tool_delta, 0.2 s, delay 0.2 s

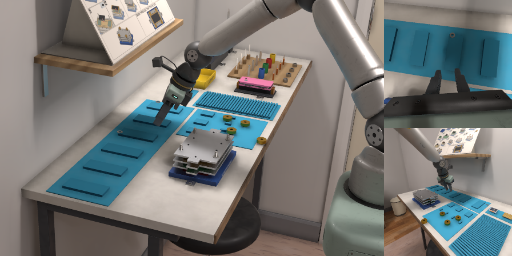R -54 767 1656, -45 89 4, 10 1 99, 29. Camera 839, 2 43 90, 100 -5 0

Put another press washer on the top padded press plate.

R552518553501508496500
